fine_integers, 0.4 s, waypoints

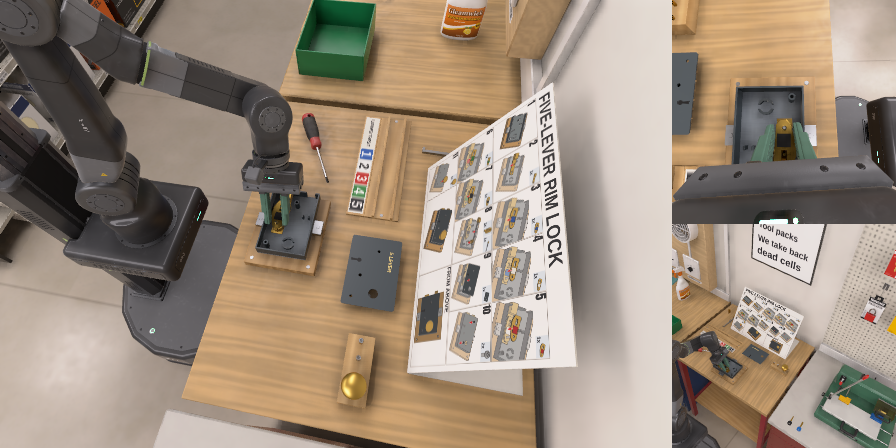R 459 -30 951, 4 -45 -89, -100 -7 0, 26. Base. Camera 681 -397 1672, -12 46 -88, 98 18 -4
45890,-2988,95085,20397,-18967,4907,2593,0,0,0

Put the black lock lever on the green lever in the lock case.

45852,-2990,95046,20395,-18961,4901,4093,0,8,3
